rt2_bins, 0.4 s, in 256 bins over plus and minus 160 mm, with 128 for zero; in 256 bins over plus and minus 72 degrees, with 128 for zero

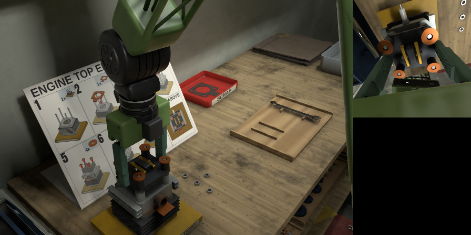R 566 115 163, 0 0 -100, 33 -94 0, 85. Base. Camera 66 285 614, 76 -37 -54, -44 -90 -1

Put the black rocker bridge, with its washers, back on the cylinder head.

0 128 128 121 128 128 128 69 128 128 128
